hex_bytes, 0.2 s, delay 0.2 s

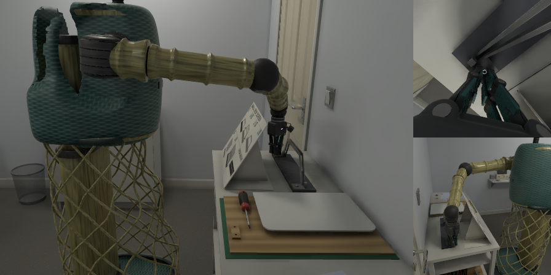R 346 539 1512, 0 100 -1, -84 -1 -54, 9. Base. Camera 568, 0 30 95, 100 -1 0

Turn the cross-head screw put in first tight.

7F97CF7FF80B800B5AFF5800800800
